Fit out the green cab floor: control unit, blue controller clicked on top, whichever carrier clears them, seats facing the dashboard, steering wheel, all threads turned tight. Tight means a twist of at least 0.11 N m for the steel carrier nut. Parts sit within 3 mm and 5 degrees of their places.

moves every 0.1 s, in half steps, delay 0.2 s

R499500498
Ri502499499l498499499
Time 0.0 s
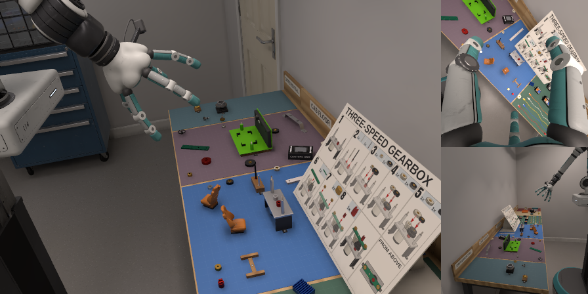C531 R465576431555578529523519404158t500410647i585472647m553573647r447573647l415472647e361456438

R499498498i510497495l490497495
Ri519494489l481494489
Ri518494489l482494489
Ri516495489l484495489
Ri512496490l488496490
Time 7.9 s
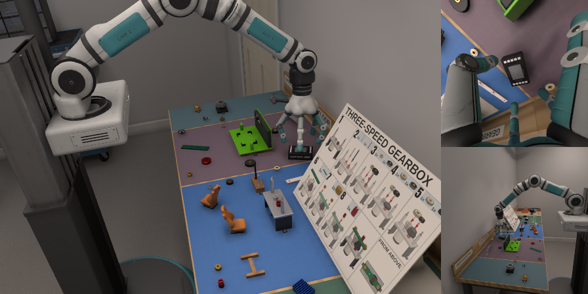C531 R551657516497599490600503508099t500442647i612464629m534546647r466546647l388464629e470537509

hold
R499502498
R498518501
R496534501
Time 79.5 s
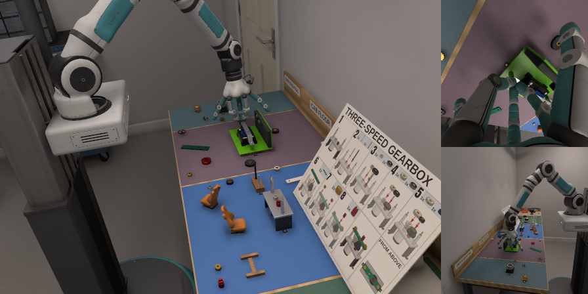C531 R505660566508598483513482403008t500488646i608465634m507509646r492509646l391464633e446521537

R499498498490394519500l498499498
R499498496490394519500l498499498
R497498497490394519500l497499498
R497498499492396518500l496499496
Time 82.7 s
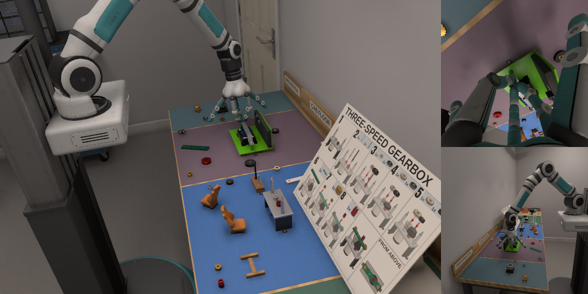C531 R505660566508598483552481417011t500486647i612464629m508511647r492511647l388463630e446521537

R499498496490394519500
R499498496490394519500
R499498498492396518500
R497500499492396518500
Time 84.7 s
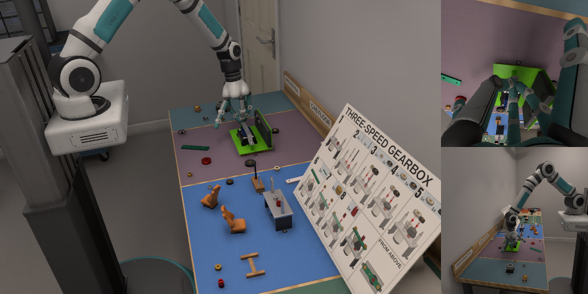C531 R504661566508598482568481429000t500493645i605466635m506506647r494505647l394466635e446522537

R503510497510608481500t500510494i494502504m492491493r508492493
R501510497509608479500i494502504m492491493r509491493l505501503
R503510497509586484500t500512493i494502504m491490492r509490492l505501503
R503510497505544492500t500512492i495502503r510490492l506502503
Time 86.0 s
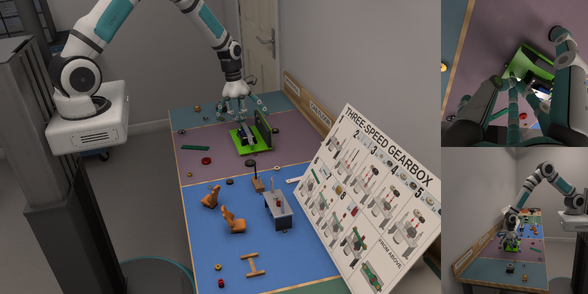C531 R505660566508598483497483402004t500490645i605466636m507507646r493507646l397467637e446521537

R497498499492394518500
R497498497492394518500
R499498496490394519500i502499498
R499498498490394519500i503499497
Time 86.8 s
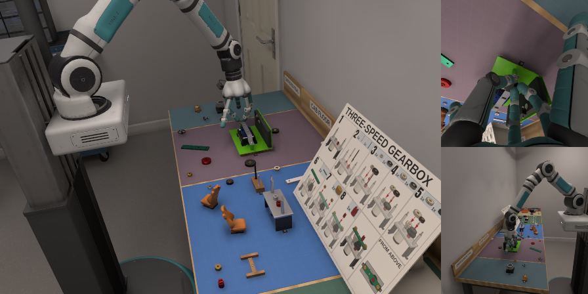C531 R505660566508598483600492502011t500486647i612463630m508511646r492511646l387463629e446521537

R499498498492394518500
R497502499493410516500t500503500i501500499m498498500r501498500
R497510497497452508500t500505500m497496500r502496500
R499516498499502498500t500505500
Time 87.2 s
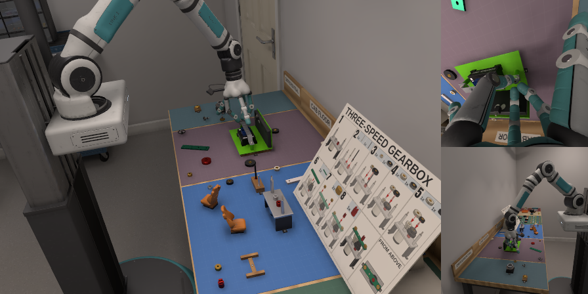C531 R505660566508598483576505564011t500486647i611464630m508511646r492511646l387463629e446521537

R499510496505554490500t500502500m500501500r503496500
R499508496509592484500t500499500m500500499r504496500
R499508496510606481500r504496501
R499508496510608481500t500505498i501500499m495494497r504496497l501500501
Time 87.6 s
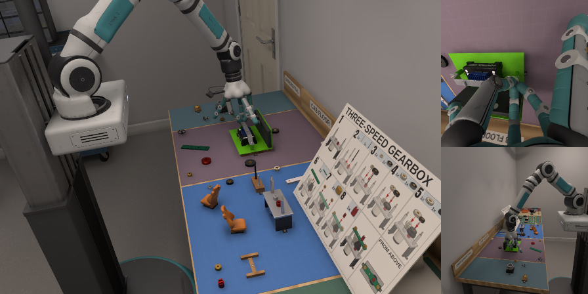C531 R505661566509598483589500545005t500492646i610464632m508510647r494508647l387463629e447522537

R497508497510608481500t500506497i499500500m494493496r503496495l503501503
R499510498510608481500t500505498i499500501m495494497l504501504
R501510497510608481500t500505497i499500501l504501504
R501510497510608481500t500505497m497494497r504496497l504501503
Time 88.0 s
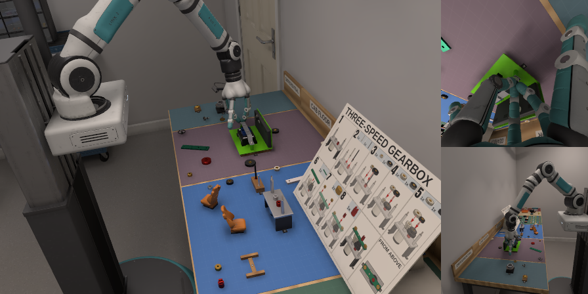C531 R504661566508598482597488478001t500492645i608465633m505508646r495506646l388464630e447522537

R503510497510608481500t500506497i499501501r505496496l503501503
R503508497509608479500t500507497i498501502m496493496r506495496l502501502
R503508497509608479500t500508496i497501502m495492495r507494495l501500500
R502510495510608481500
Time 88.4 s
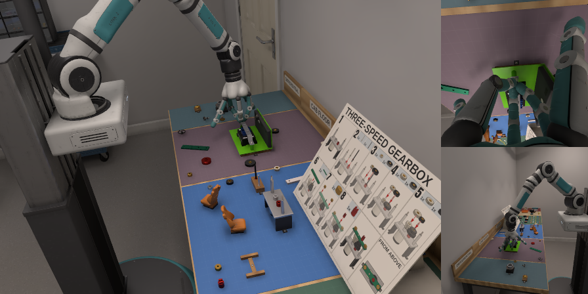C531 R504661566508598483550481416001t500493645i607465634m505508646r493506646l395466636e447522537

R502508495510600481500t500508495l501500501
R502500495506560487500t500504497i504499497m496495496r505496497l498499498
R502492495501512497500t500498500i511496491m499501499r501501500l494498495
R503492497497458508500t500494501i510497491m502504500r499505501l493498493
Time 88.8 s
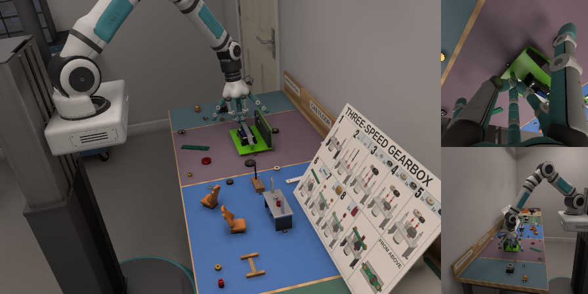C531 R504661566508598483477485404001t500493645i601467639m506507646r493506646l395465636e446521537

R501494497492416514500t500494501i505498496l493498494
R497496497491398516500i504499496
R497496497492394518500
R497498499492394518500i504499496
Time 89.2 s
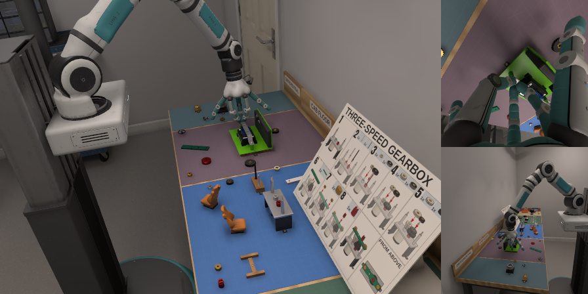C531 R505660566508598482519481404009t500487646i608465633m508510646r492510647l388463630e446521537

R499498498492394518500
R499498498490394519500
R499498496490394519500
R497500499492394518500
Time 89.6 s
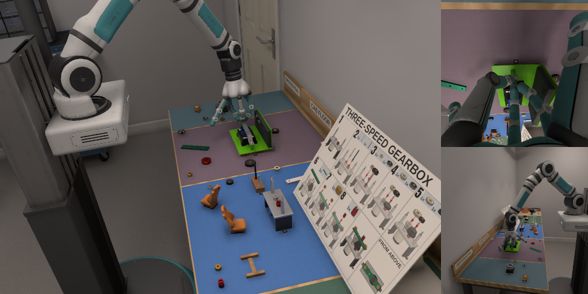C531 R505660566508598483589485456011t500486646i613464629m508511646r492511647l387463629e446521537

R499498498492396518500
R499498496490396519500
R499498496490394519500
R497500499491398516500t500501500m499500500r501498500
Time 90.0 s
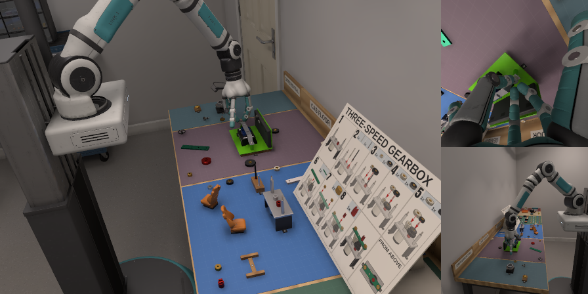C531 R505660566508598483597496523011t500486646i613464629m508511646r492511647l387463629e446521537

R497506499495434510500t500504500m497497500r503496499
R499514498499480503500r503496499
R499512498504536494500t500505500m497496500r503495500
R497506497508580486500t500502499m499498499r501499499
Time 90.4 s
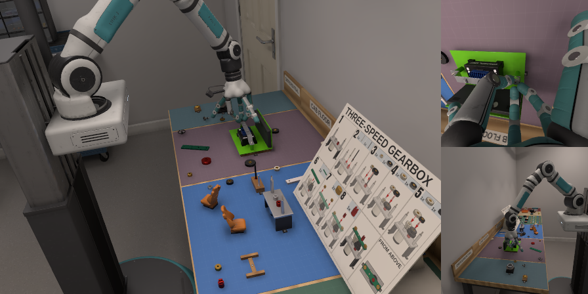C531 R504661566508598483568507573008t500488646i613464629m507510647r493509647l387463629e447522537

R499508496509602484500t500503498i497501503m497496497r503497497l503501503
R499510496508608482500i496501504l504502504
R499508496510610481500t500505498i495501505m496495497r504496497l504502504
R499508498510608481500t500505498i495502505m496494497r503496498l503501503
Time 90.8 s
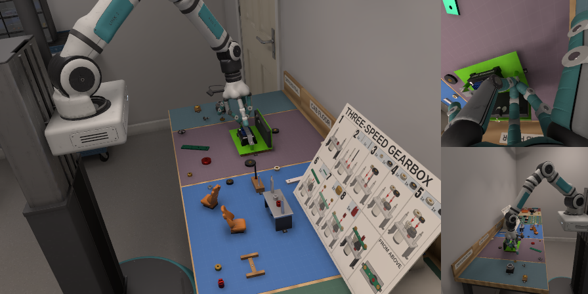C531 R504661566508598483597496525003t500492645i612464630m507509647r495507645l388463630e447522537

R501508497510608481500t500506497i497501502m495493496r504495497l503501502
R501508497509608479500t500506497i498501502r505494497l503501502
R501508497509608479500t500507496i498500501m495493495r506494495l503501502
R500508496510608481500i496501503m495493495r507493495l501500500
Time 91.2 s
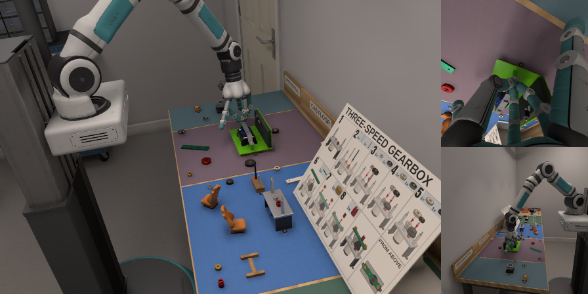C531 R504661566508598483578483440001t500493645i606466635m506508646r493506646l394466636e447522537

R502510495510608481500t500508495l499499499
R502510495509608479500t500509495i495502503m493492494r508492494
R501510497509606479500t500510494i495502503r508491493l498499498
R503510497508576486500t500511493i495502503m492492493l498500499
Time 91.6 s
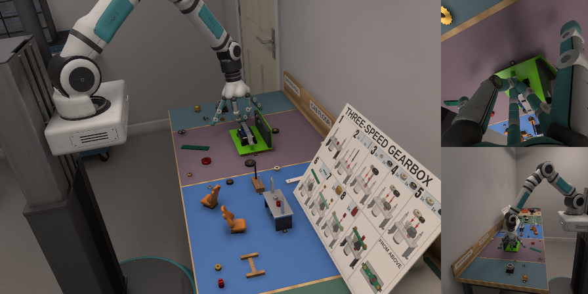C531 R504661566508598483510482402001t500493645i602467638m507506646r494507646l399467639e447522537

R503510497504536494500t500512493i494502504m491491493r508489493l499500499
Rt500513492i493502504m490491492r508489492l499500499
hold
Rt500513491i496501502m489490491r508488491l499500499
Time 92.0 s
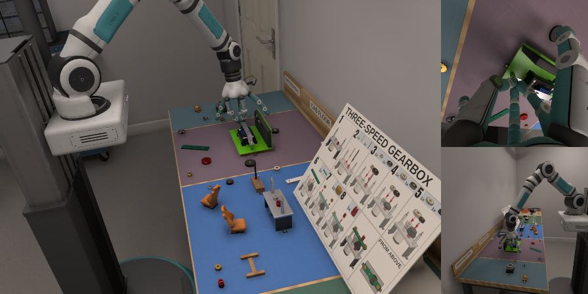C531 R504661566508598483476485404002t500493645i596469642m508506646r495507646l401468641e447522537

R502502495t500511493i501500499m491492493r507490493
R502492495499500498500t500503498i511496493m495498497r502496497l493498495
R502488495497470503500t500496501i518494488m499504500r498502500l485495488
R500490496494428511500t500494501m501506501r498504500l486495489
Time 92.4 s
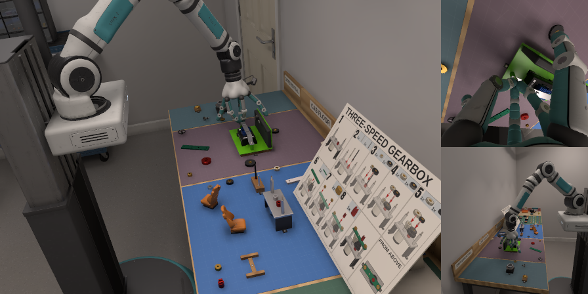C531 R504661566508598483476485404001t500493645i595469642m507505645r494507646l404469642e446521537

R499494496491402516500t500493502i511497491
R497498499492396518500t500496501l495498495
R497498499492394518500i503499497l496499497
R499498498490394519500i502499498l496499497
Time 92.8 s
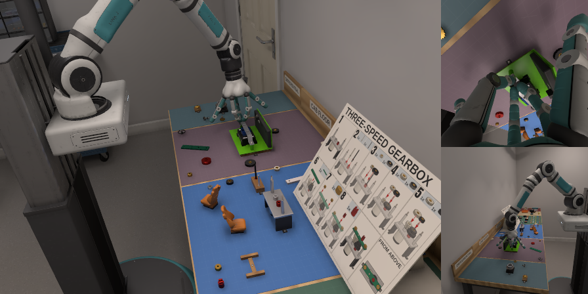C531 R505660566509598483540481410011t500487647i610465632m508510646r492511646l393465635e446521537

R499498498490394519500l497499497
R499500498490394519500i504499496l496499497
R499498496492394518500l496499496
R497498497492396518500
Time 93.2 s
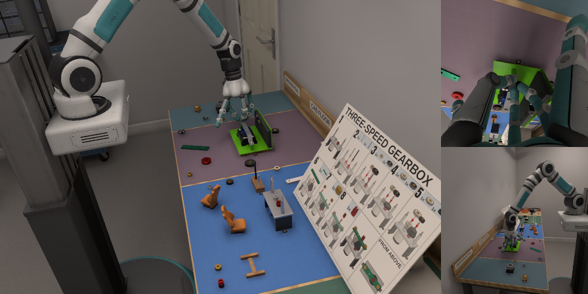C531 R505660566509598482593486467011t500486647i610464632m508511646r492511646l391465633e446521537

R497498499490396519500
R499500498490394519500
R499498498490394519500
R499502496492418514500t500501500
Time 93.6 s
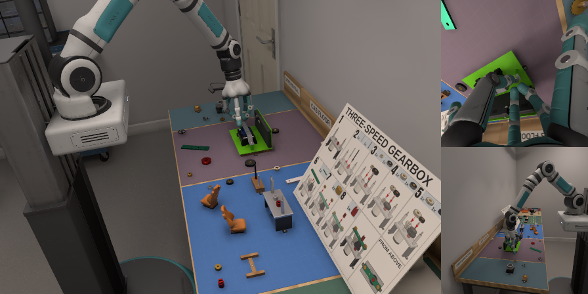C531 R504660566508598483590500544011t500486647i611464631m508511646r492511646l388464629e446521537

R499508498498460507500
R497510499501490502500t500503500i502499498m498498500r502498500
Rt500505500m497496500r502496500
Rt500501500m500501500r503496500
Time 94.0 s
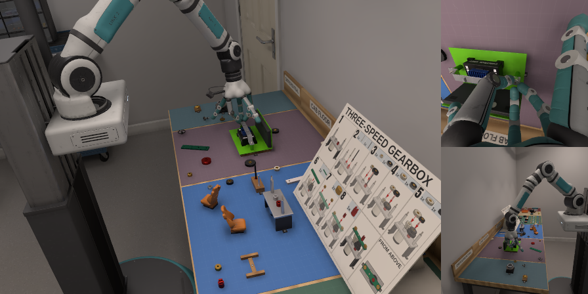C531 R504661566508598483567507574010t500488647i611464631m508511647r493510647l387464629e447522537

R499500496t500499500m501501500r503496500
Rr504495501
Rt500508497i501500499m496494497r504496497l502500502
R497504497t500509496i499500500l504501503
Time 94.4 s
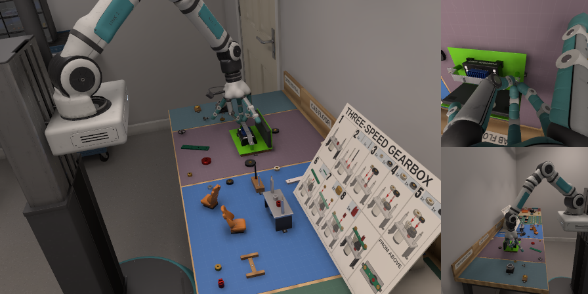C531 R505661566509598483567507574008t500488647i611464631m508511647r494507648l387464629e446521537

R497512497i499500501l505501504
R497520497m496495497r503498497l505502504
R497528497i501500499
R497530499501522497500t500506497i499500500m496493496r504497497l503501503
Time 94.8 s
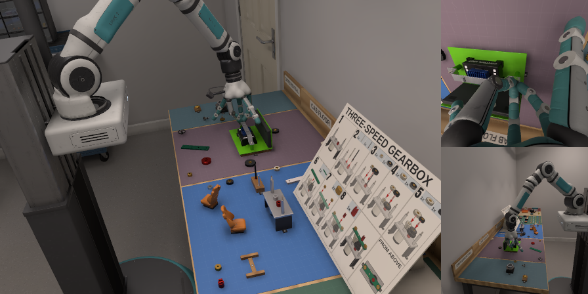C531 R505661566509598483567507574002t500492645i609465633m507510646r495505646l392465633e447522537

R499530498505558492500
R497530499508584486500t500507497i496501503m495492496r504496497l504501503
R497532499509592484500t500508496i495502504m495492496r504495497l504501503
R498532501508574488500
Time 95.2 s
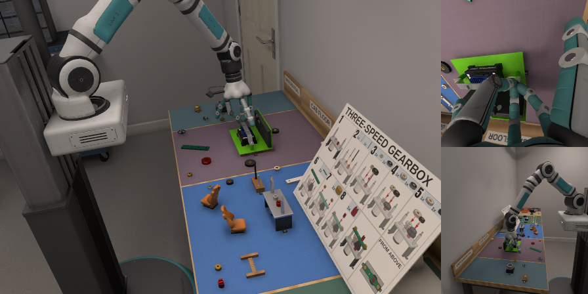C531 R505661565509598482589501546002t500492645i607465634m506509646r496506645l395466636e447522538

R501532502506538493500t500509495i495502504m493490494r505494495l504501502
hold
Rt500510494i496501503m492489493r506492494l504501502
hold
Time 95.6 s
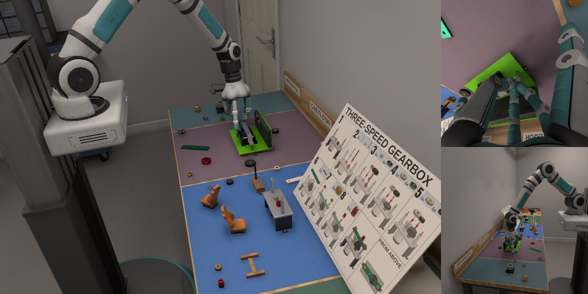C531 R504661565509598483599494515002t500493644i601467639m506510646r495506645l400467639e447522537

R503532501502512499500t500512493m492488492r508491493l503501502
R501532502502530495500
R501532502504532494500t500514492i499501501m491487491r508490492l503501502
R503532501503520497500i498501501m490486490r509489491l503501502
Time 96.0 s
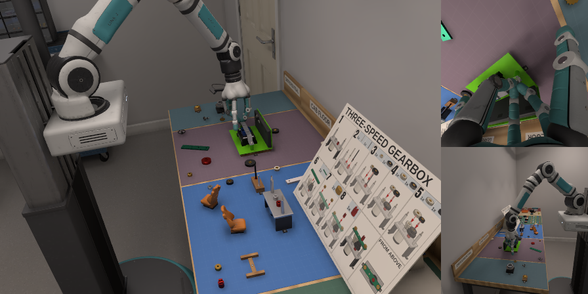C531 R504661565508598482600493506002t500493644i599468640m506510646r495506646l403468640e447522538

Rt500515491m490485490l503501502
Rt500515490r509488490l503501502
Rt500516490i497501501m489484489r510487490l503501502
R503532503501512497500t500517489i496501502m489483488r510486489l503501502
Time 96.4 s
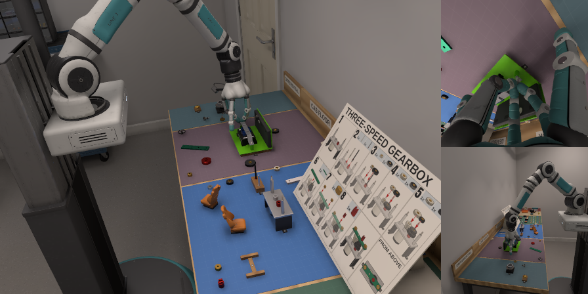C531 R504661565508598483600491498002t500494644i597469641m507510646r495506646l406469643e447522538

R503532503504530494500i495501502m488483488r511486488l503501502
R505532502504532494500t500517488i495501502l503501501
R505532502503518497500
hold
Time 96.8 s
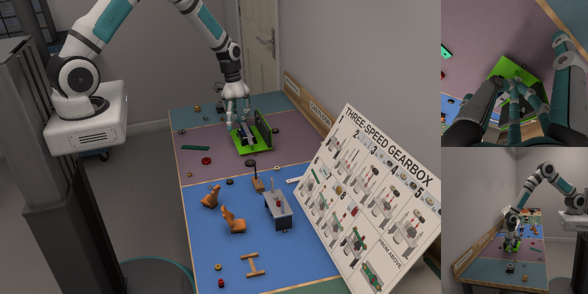C531 R504661565508598483598489483002t500494644i592470644m507510646r495506646l409470644e447522538

hold
R505510502t500515490i501500500m489484489r509487489l498500499
R505490502500496500500t500506496i510497495m494491494r505494495l490497495
R504488500498460505500t500496501i515496491m499498499r499502500l483495490
R503488501494420513500t500493502i517495489m501502500r498506501l483495489
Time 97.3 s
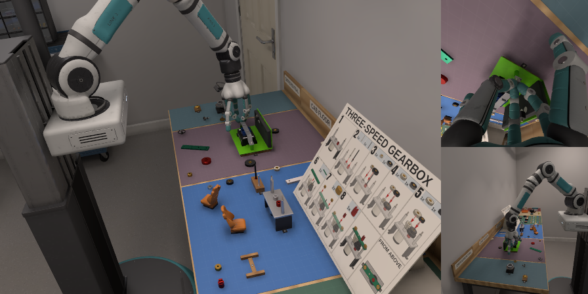C531 R504661565508598482598489482001t500494644i591470644m506509647r495506646l410471644e446522537

R499494496492400518500i515495489l488496491
R499498496492398518500t500496502r499504502l491497492
R499504496495430510500i505498495r500501500
R497510499497472503500t500501500m499499500r501500500
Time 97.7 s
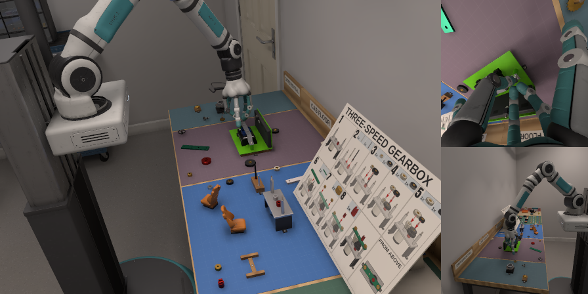C531 R505660566508598483588501548010t500487647i611464631m508510646r492510646l391465632e446521537

R497510499t500505500m497496500r503497500
R499504498500500500500t500506500r503496500
Rt500500499m501500500r503496500
R499502496t500499499m501501499r505494501
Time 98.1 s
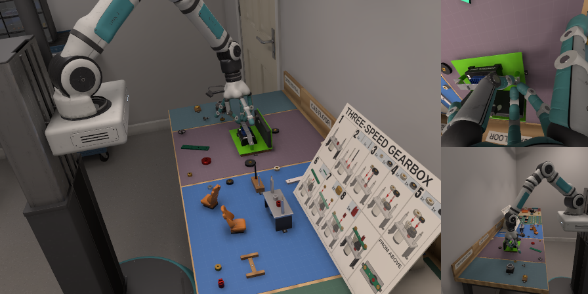C531 R505661566509598482581504559007t500489648i609465633m507509647r493509647l388464629e446521537

Rt500504498m497497498r505494500
Rt500508498i503499498m495494497r504496496l501500501
R497508497t500508497i502500499r504497494l502500502
R497518497i501500499
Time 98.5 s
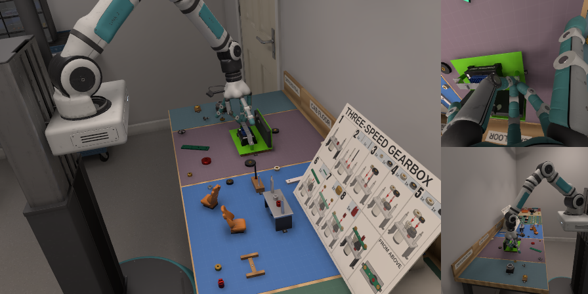C531 R505661566509598483581503559002t500491647i609465633m507509647r494505649l388464629e446521537

R497524497t500507496i499500501m495494497r504498496l503501503
R497532497500504500500t500508496i498500502m495493496r505497496l505502504
R499534496503532497500i499500501l505502505
R499534496506568489500t500509495m495492495r506496496l506502504
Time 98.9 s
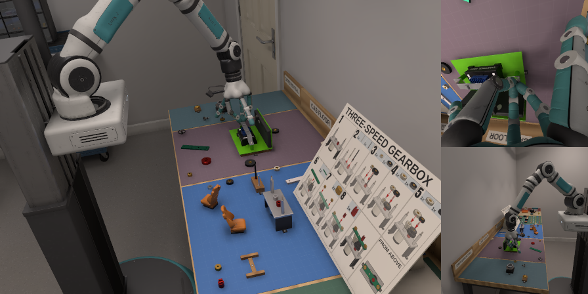C531 R505661566509598482581503558002t500492646i608465633m506509646r494505646l391464632e447522538

R497534499509588486500t500510494i499501501m494492495r506495496l506502504
R497534499509590486500t500511494i498501501m493491495l503501503
R500534500506564489500t500511494i498501502m492491494r507493495l504501503
R501534502502528495500t500512493i498501502m490490493r507493494l504501503
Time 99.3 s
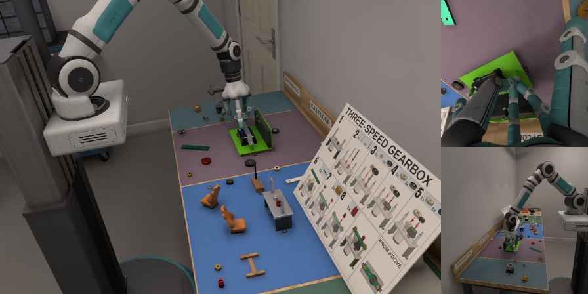C531 R504661565509598483599494514001t500493645i607465634m508508646r495505646l397467637e447522537

R501534504502508499500i495501503r507492494l503501502
Rt500513492i498501502m488489492r507492493l503501502
R501534504500504500500
R501534504501518497500t500515491i497501502m487488491r508491492l503501502
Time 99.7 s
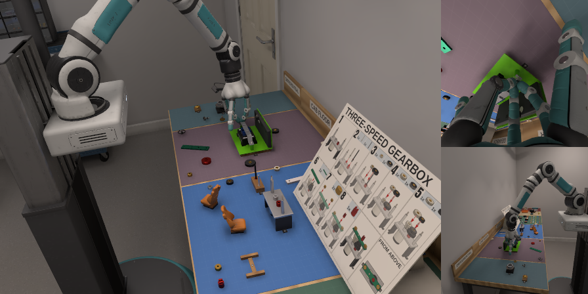C531 R504661565509598483599490495001t500493646i603467638m510508646r496505646l400467639e447522537

R501534504504536494500t500516490i499500501r508490491
R503534503504532494500m486487490r509489491l503501501
R504534505t500517489i502499498m485486489l503501501
Rt500518488r509488490l503501502
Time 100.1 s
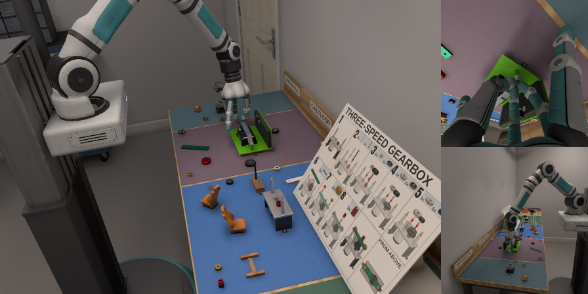C531 R504661565509598482597488480002t500493645i600468640m510507647r496505645l403468641e447522537

Rm484485488l504501502
Rt500519487i503499498r509487489
R504526505t500515490i507498495m487487490r507490492l499500499
R504514505t500504496i506498496m492495495r501498497l488496493
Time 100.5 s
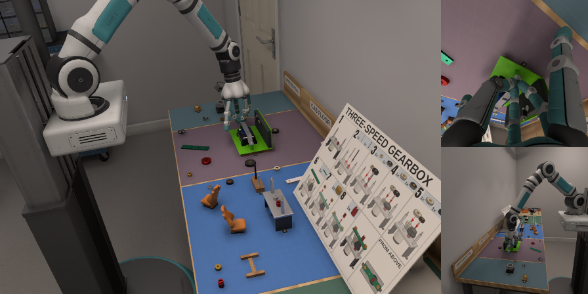C531 R504661565509598482597487478002t500493645i598468641m511507647r496505645l407469643e447522537

R504506505t500495500i509497493m497502499r496506501l485495490
R503496503t500493501m499504500r495507502l485495489
R502486499t500492503m500504501l489497491
R498476494i504499496l492498494
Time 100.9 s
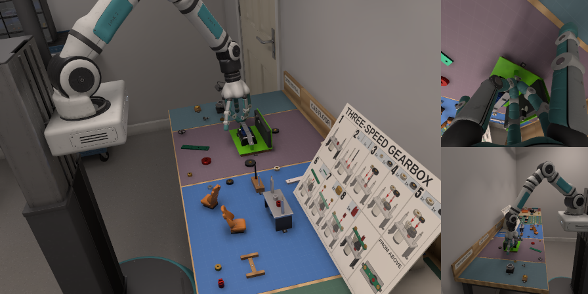C531 R504661566508598482597488478005t500490645i607465635m508508646r493507645l395466635e446521537

R490448474506500500500t500498501i504499496
R481418445512498498500m501501500r499502500
R470426411520498492500t500497500i505498495m503504500r498504500
R458460386527496487500t500494500m504505500r496506500
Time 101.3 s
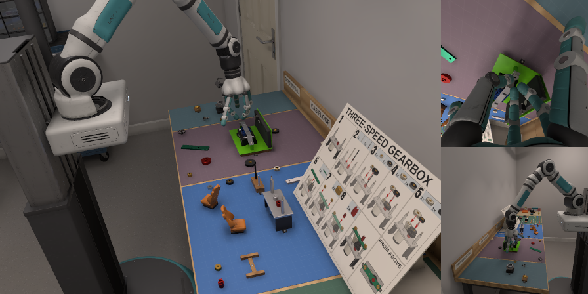C531 R504653563509599485597488477012t500485647i608465634m508511647r492511646l387464629e440512530

R452488373526496484500
R453504368521496481500i502499498
R453516368508496486500i502499498
R454524370497498497500
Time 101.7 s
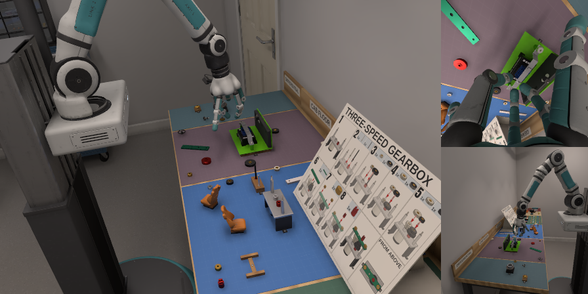C531 R495645539520598504596482477024t500480647i609464632m511515647r488516646l387464629e428499511

R455530374490498508500i504499496
R457536373487498516500
R458542375488498520500
R462546382493498520500i503499498
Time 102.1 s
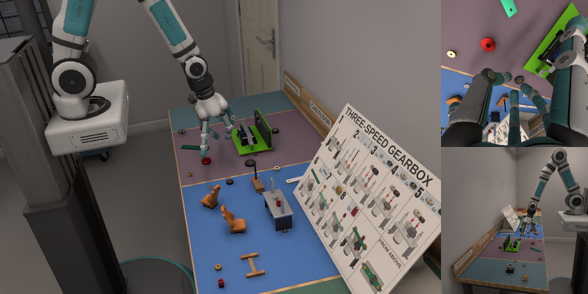C531 R484652508518598502596482480025t500479647i609464633m512516647r488517646l387464629e429498502

R467548399497498520500
R473546420499498520500i504499496
R483542445499498515500i502499498
R490536468499500509500
